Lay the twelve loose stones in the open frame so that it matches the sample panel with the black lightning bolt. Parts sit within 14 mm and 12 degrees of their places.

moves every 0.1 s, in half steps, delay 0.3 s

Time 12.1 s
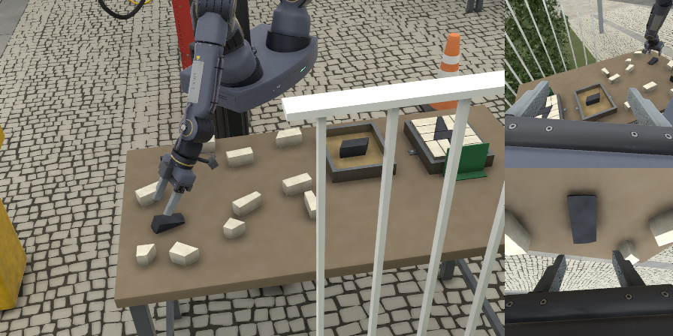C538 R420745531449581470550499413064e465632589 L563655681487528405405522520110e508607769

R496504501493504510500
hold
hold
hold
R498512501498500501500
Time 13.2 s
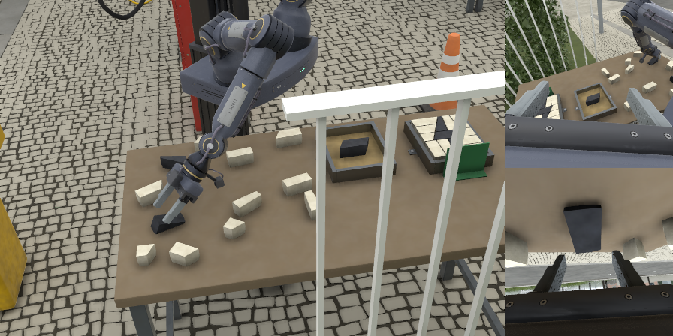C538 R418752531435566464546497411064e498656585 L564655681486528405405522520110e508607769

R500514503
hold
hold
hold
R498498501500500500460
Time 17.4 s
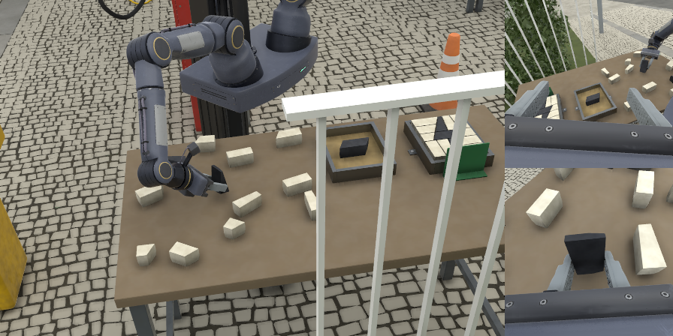C538 R458751559562558553565500424040e419660586 L563655681486528405405522520110e508607769

R502514506508498491500
R501520504
R500516500
R501512502
R500504503
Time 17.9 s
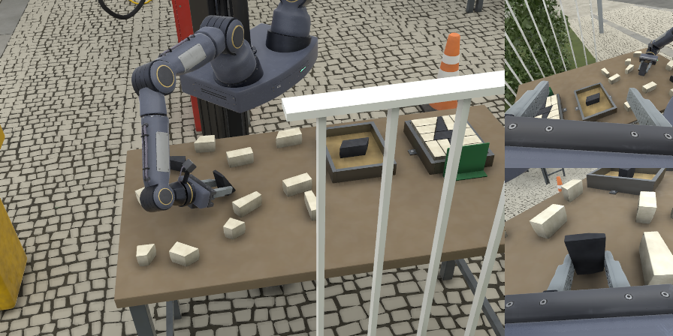C538 R460755561568539562568500426040e419678582 L563655681486528405405522520110e508607769

R500502503500500500518
hold
hold
hold
hold
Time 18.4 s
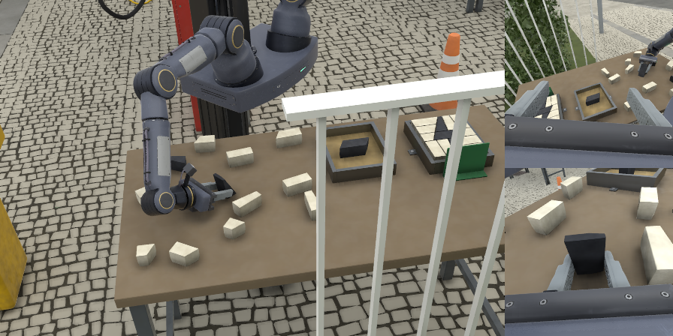C538 R460757561568538563568500426040e420681582 L563655681486528405405522520110e508607769

hold
hold
hold
R500480503
R501458502
R500432500
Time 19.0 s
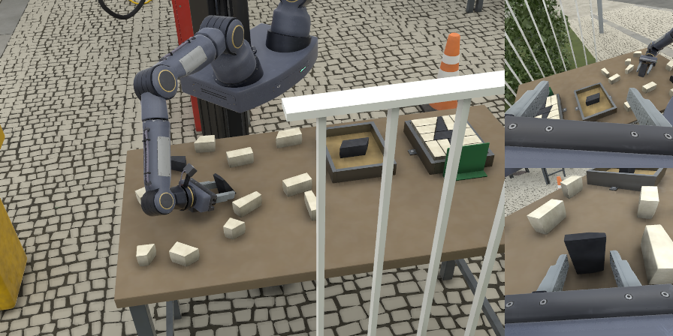C538 R460758561568538563568500427058e420681582 L563655681486528405405522520110e508607769

R500420503498500501491
R497424502490494507500
R497440502482484516500
R494464502472474526500
R491486502465470531500e530422513
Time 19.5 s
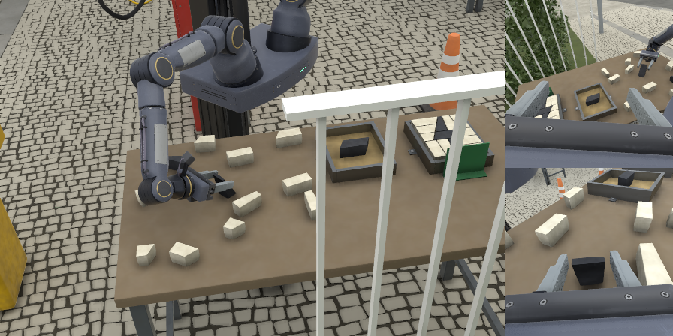C538 R460746561568539562568500427058e419671583 L563655681486528405405522520110e508607769

R489496498458466531500e529422519
R489496496454466529500e528422524
R489494496451466524500
R491494494450466520500
R491492494449464515500
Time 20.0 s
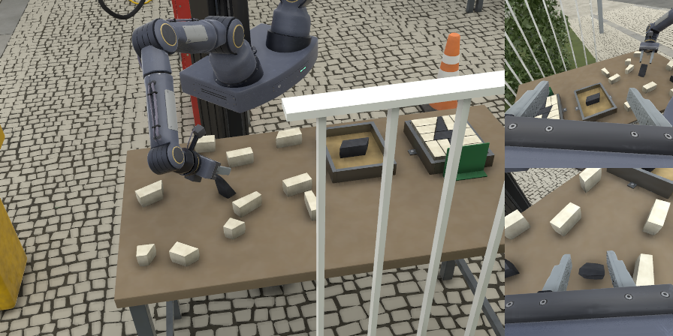C538 R458738561543567561582499443049e425650586 L563655681486528405405522520110e508607769

R491492492446464511500
R494490492446466505500
R496490491447466499500
R497488490446466495500
R496488491447466492500
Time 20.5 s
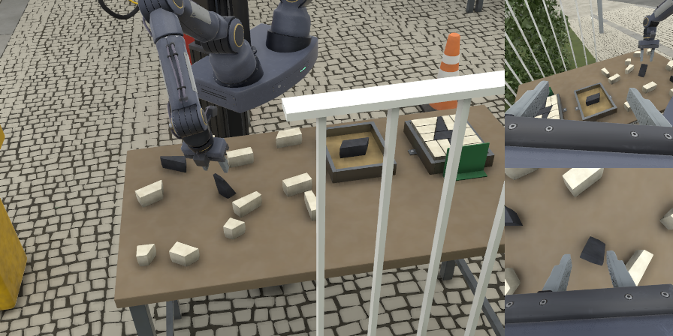C538 R456737559515593532596494472049e430631597 L563655681486528405405522520110e508607769

R495490494448464487500
R496492495450464483500
R496496495454464479500
R499498496455462476500
R500502497456462471500e381556544
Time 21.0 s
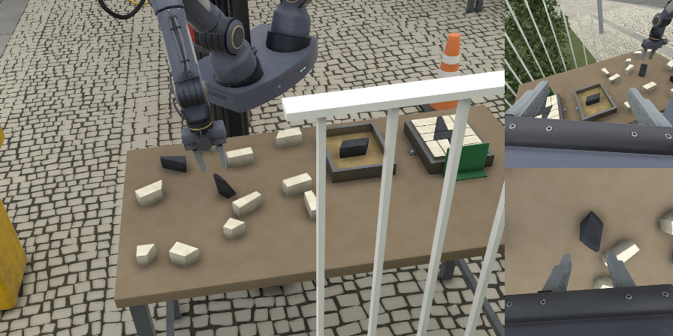C538 R455735557517598491598484508049e430618611 L564655681486528405405522520110e508607769

R500500497460464470500
R503500498466466471500
R503498498471472474500
R504498499479478478500e439568528
R506500501486484485500e473536510
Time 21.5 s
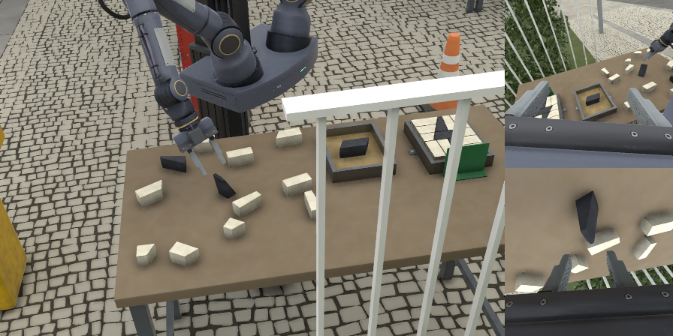C538 R455735556545582465585474546049e406627622 L563655681486528405405522520110e508607769

R506500501492492493500
hold
hold
hold
R502508503500496500500
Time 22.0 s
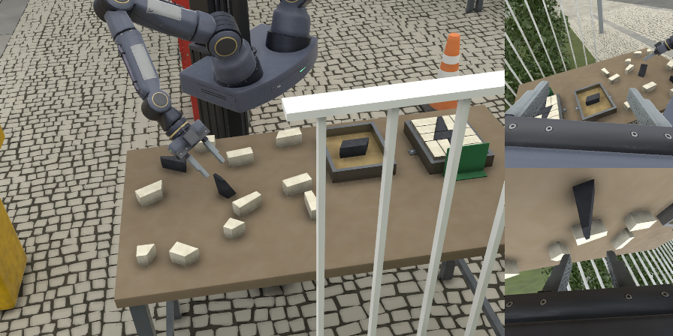C538 R456735555563567462571470564049e391642629 L563655681486528405405522520110e508607769

R505520506502494499500
R507534510
R510542510
R512548513
R512550513
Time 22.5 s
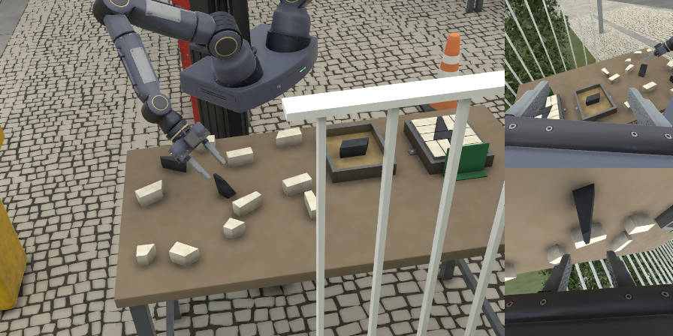C538 R456737556565567464569470566049e391644628 L563655681486528405405522520110e508607769

R511548512
R511544512
R509532508
R506518505
hold
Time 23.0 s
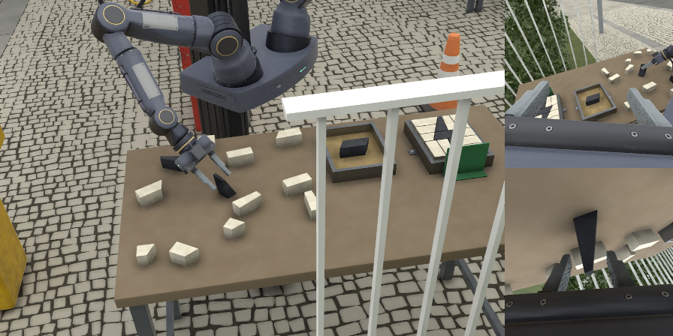C538 R459750559565567464569469566049e387655625 L563655681486528405405522520110e508607769

hold
hold
R501500502500500500460
R501500502500500500460
R501498502500500500460
R500498500
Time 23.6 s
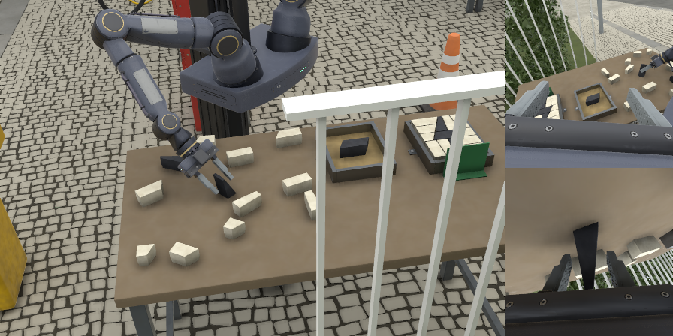C538 R460753560565567464569470566049e386659624 L563655681486528405405522520110e508607769

hold
hold
R501498502500500500463
hold
hold
hold
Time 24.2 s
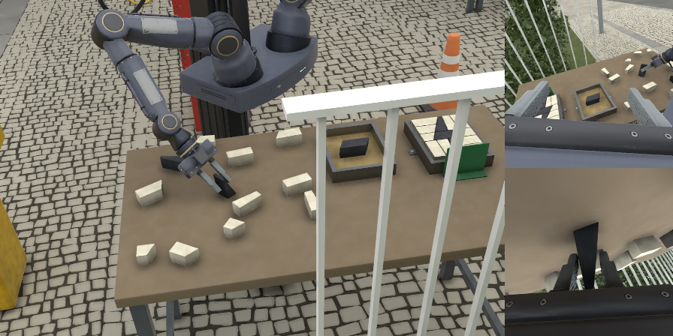C538 R460754560565567464569470566025e386659624 L563655681486528405405522520110e508607769

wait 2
R501486502
R500474503501500502500
R498474504507498512500
R496482505515494524500
R495486506525492536500
R490486507531490545500
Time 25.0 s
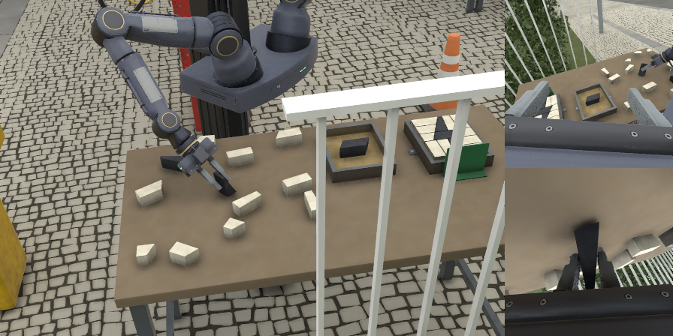C538 R460751560564568464569469566024e387657624 L563655681486528405405522520110e508607769

R482484506531490549500
R476486505533488551500
R473496508533488551500
R472506509533486551500
R473514508531484552500
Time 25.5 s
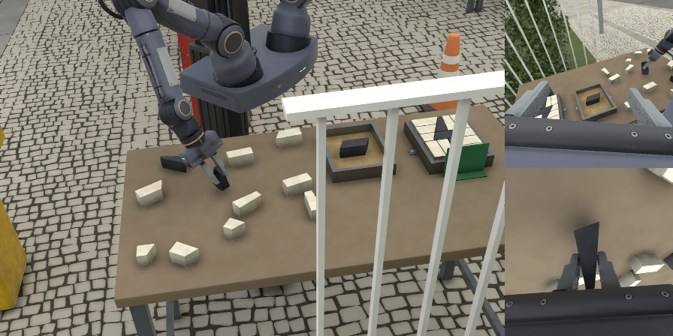C538 R458748561541590485572478565024e415630609 L563655681487528405405522520110e508607769

R476516508531484552500
R482518509534484552500
R484518509533482551500e565552439
R484516509533482551500
R484514509533482551500
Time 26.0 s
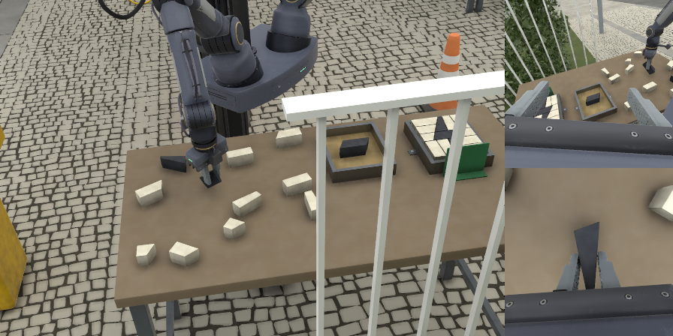C538 R451750563498599515571491570024e439627596 L563655681487528405405522520110e508607769

R489512508529484543500
R492510506526486535500
R494506505519490526500
R495504504513492518500
R495510504506494511500
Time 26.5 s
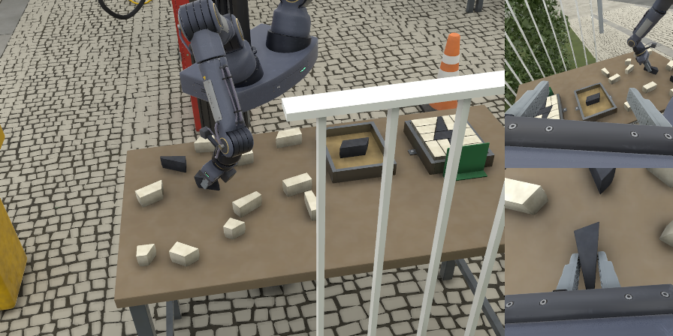C538 R448754564455581537562499579024e456641583 L564655681486528405405522520110e508607769

R498518504
R500518503501500502500
R500510503
R500504503
R500502503500500500519
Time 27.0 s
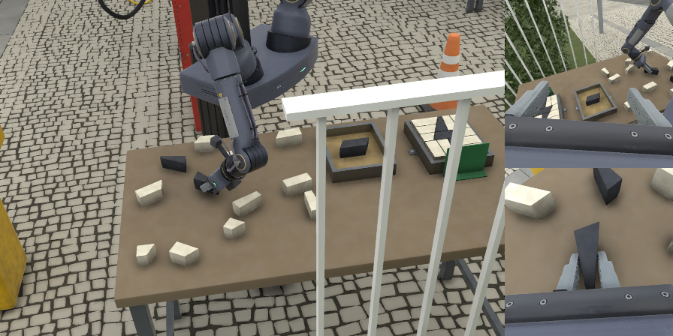C538 R446757565441569541557499582024e463650578 L564655681486528405405522520110e508607769

hold
hold
hold
hold
hold
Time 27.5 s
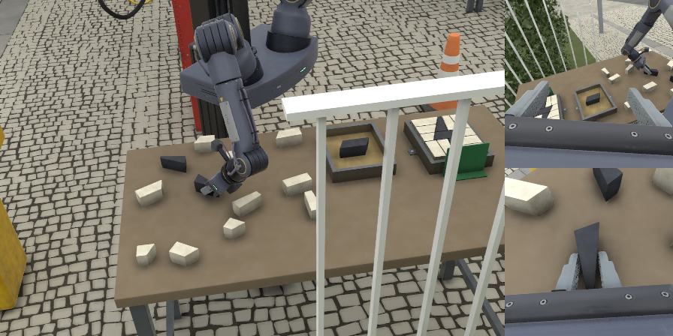C538 R446759565441569542557499582033e463652577 L564655681486528405405522520110e508607769

R500478503
R500456503499500498500
R501440502495500494500
R503440500492500489505
R503452498483500478500
R503466498475500464500
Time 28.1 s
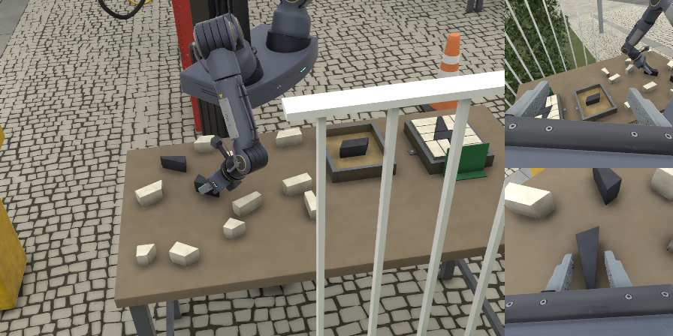C538 R446755565441569542557499582043e463648579 L564655681486528405405522520110e508607769

R503474500471500457500
R501478502471500457500
R496486505471500457500
R492496509471500457500
R492508509473500460500
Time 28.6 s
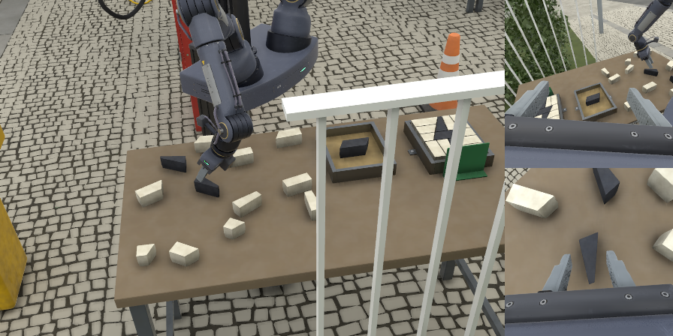C538 R447744564460587529557499582048e452630590 L564655681486528405405522520110e508607769

R498514504476500468500
R502514499482500476500
R503510498488500484500
hold
hold
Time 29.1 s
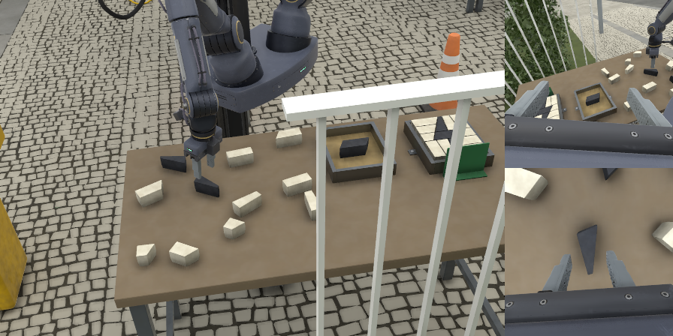C538 R446744565493600506556500583048e440620603 L563655681486528405405522520110e508607769

hold
R498518501500502500500
R498538501499502498500
R498548501
R498544501
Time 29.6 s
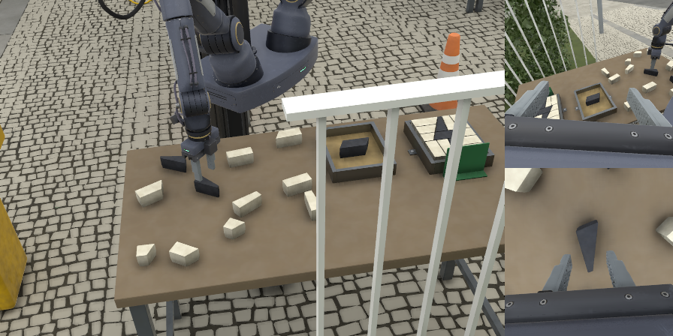C538 R447746565500600500556500583048e437620604 L563655681486528405405522520110e508607769

R501532502e495524476
R501518502
R500508500
hold
R500498503
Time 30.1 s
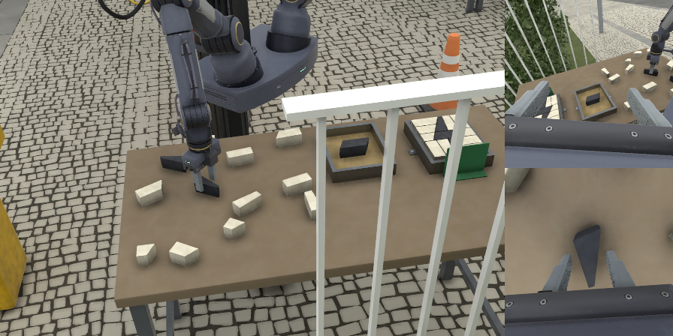C538 R446756565501600500557500582048e437627598 L563655681486528405405522520110e508607769

R500496503500500500460
R500498503500500500460
R501498502500500500460
R501500502500500500461
hold
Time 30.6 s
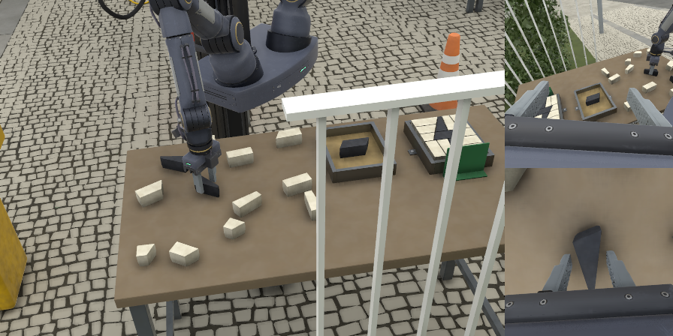C538 R446757565501600500557500582048e436627597 L563655681486528405405522520110e508607769

R498498501
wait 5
R501484502
R501468502500498500500
R506446501500490500500
R514432502500482500500
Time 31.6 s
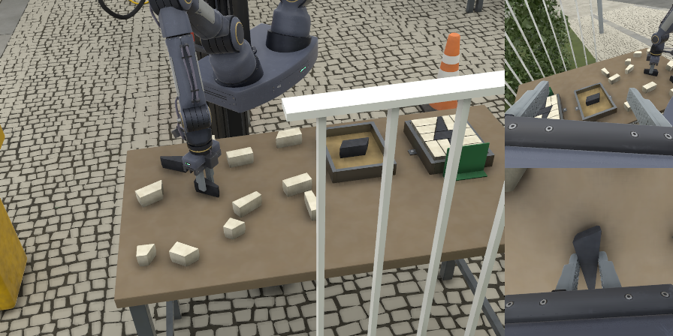C538 R446757565501600500557500582025e436628597 L563655681486528405405522520110e508607769

R543430501500468500500
R573438501500456500500
R596462501500452500500
R608478502500452500500
R611492505500452500500
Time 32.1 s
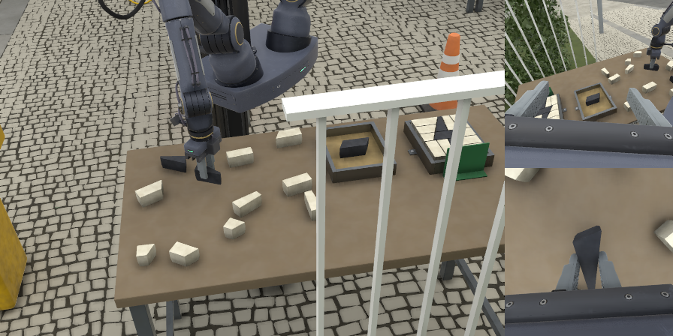C538 R450744565501600500546500589025e437620605 L563655681486528405405522520110e508607769

R612496509500450500500
R609498519500450500500
R606498526499452498500
R604498532499452498500
R603496538499452498500e538518477
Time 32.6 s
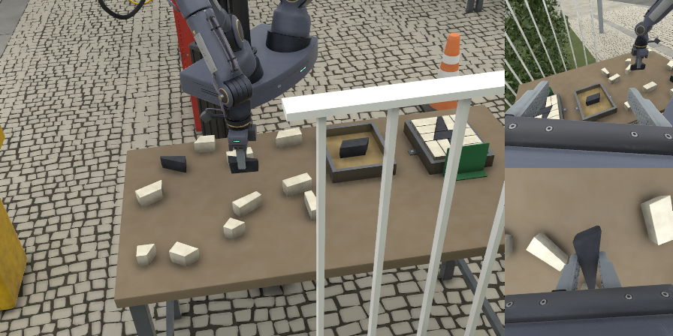C538 R477739565500600500505500600025e445619602 L564655681486528405405522520110e508607769

R599496546500452500500
R595498551500452500500
R597498557500450500500
R593498558500452497500
R589498563502452499500
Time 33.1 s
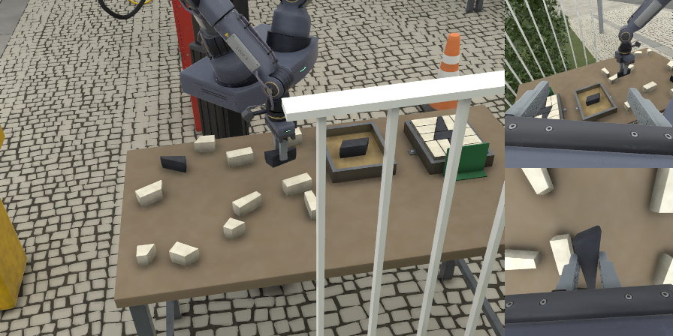C538 R503739574500600500462500593025e455623597 L564656681486528405405522520110e508607769

R586498566500452500500
R585496571500452500500
R584496572499452498500
R579498573499452498500
R578500571499452498500e568530497
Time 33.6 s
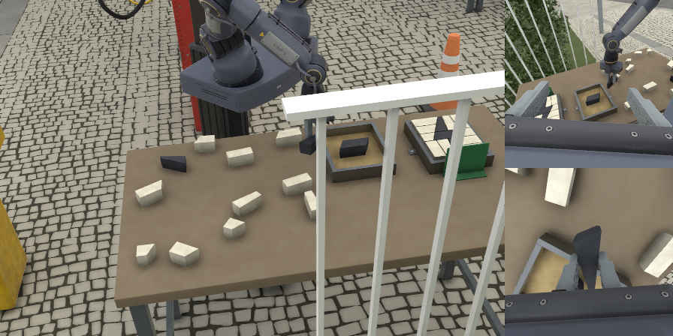C538 R527739589500600500427500568025e470627593 L564655681486528405405522520110e508607769

R572500566500458500500
R557502553500466500500
R541504542502474499500
R527506530502482499500
R514504515500490500500
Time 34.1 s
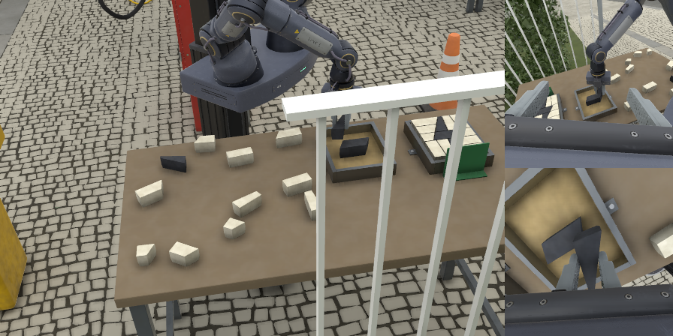C538 R548739607500600500405500532025e487634592 L564656681486528405405522520110e508607769

hold
hold
hold
hold
hold
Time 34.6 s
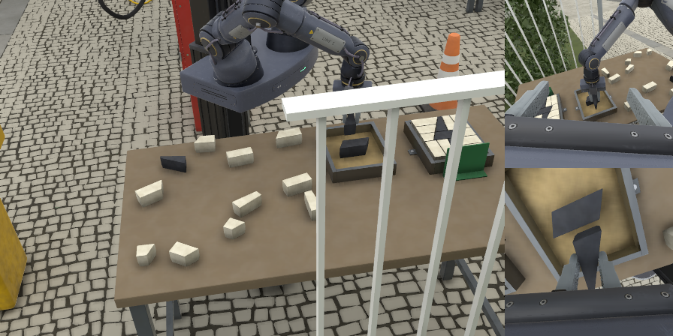C538 R555741613500600500402500518025e494637593 L564656681486528405405522520110e508607769

R496498501
hold
R497496500
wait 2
R498512501
R498524501
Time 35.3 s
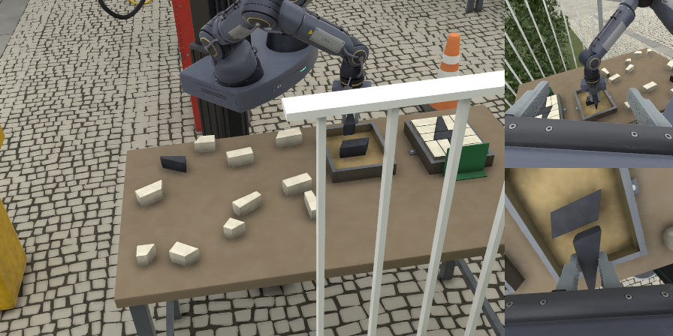C538 R554741613500600500402500518025e493637593 L564656681486528405405522520110e508607769

R498534501
R498534501
R498534501
R498530501
R497522500
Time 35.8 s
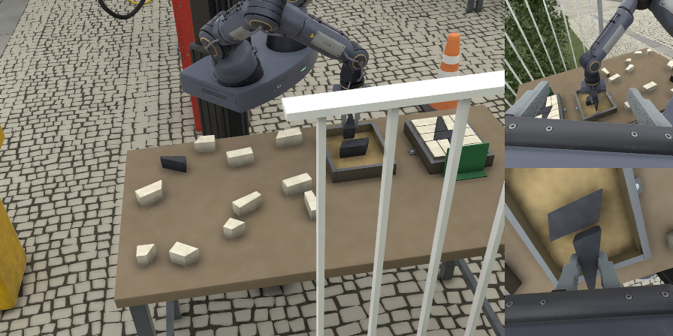C538 R554745613500600500402500518025e495639593 L564656681486528405405522520110e508607769

R498516501
R498510501
R498508501499500498511
hold
R498500501500500500500
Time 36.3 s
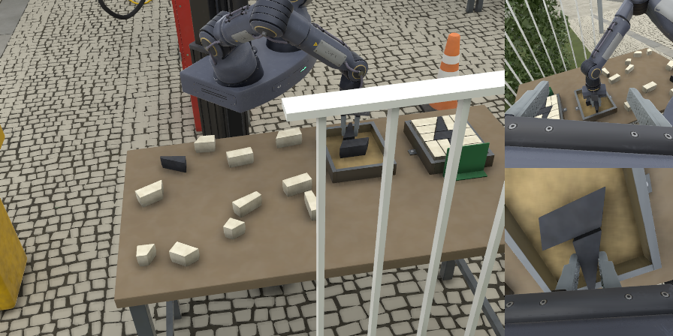C538 R554752613500600500402500518025e498643592 L564656681486528405405522520110e508607769

hold
hold
hold
hold
hold
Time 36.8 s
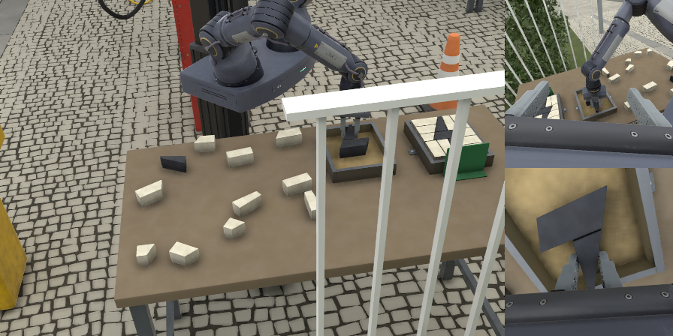C538 R554754613500600500402500518035e499644592 L564655681486528405405522520110e508607769

R498474501
R493452498
R472444486497510500500
R444452472494522502512
R421468457492532503500e435454503
R406482450492536503500e430460503
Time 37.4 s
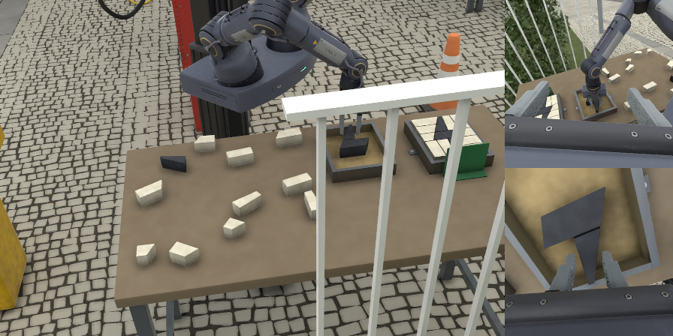C538 R554749613500600500402500518036e497641592 L564656681486528405405522520110e508607769

R398494446492536503500e431464504
R398498446491536504500e437466509
R399498451492534506500
R398498454492534506500
R394498454492536506500
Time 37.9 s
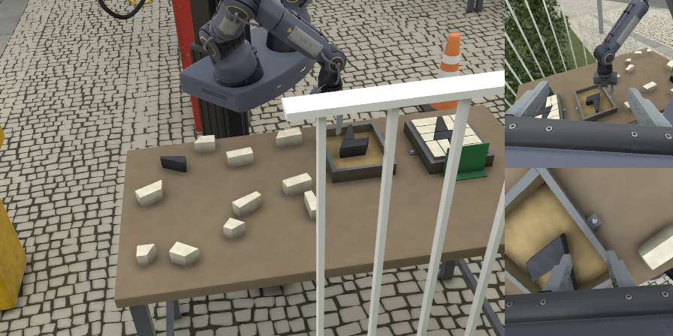C538 R535742602498600494410501543048e481629594 L564656681486528405405522520110e508607769

R396498458492536506500
R390498460493536508500
R391498464495536506500
R392498468495536506500
R391498471494534509500
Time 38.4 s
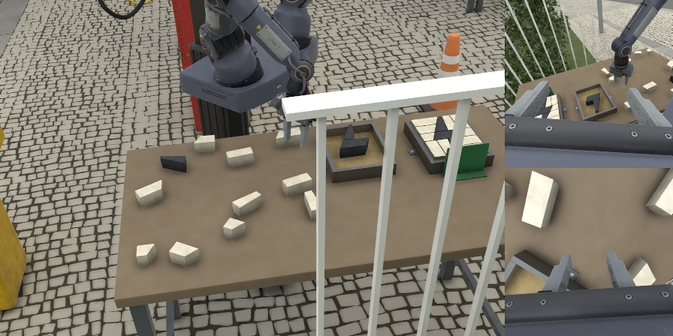C538 R508742590490599489428501569048e467622598 L564655681486528405405522520110e508607769

R390498477494534509500
R387498482496536508500
R387498489497536510500
R386498498497534510500
R386498505497534510500
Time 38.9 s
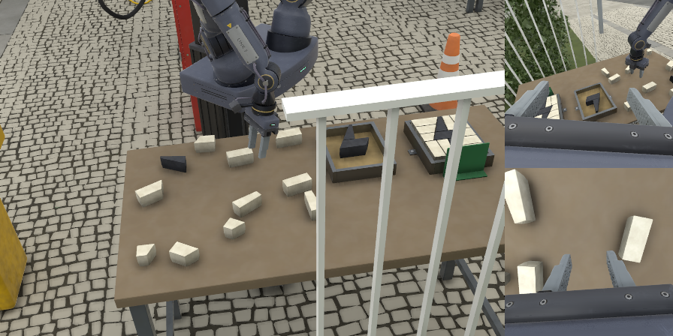C538 R480742581480597489453500588048e455617603 L564655681486528405405522520110e508607769

R388498514497534510500
R389498525497536510500
R392498536500536510500
R398498544500536510500e475494516
R397500549500536510500
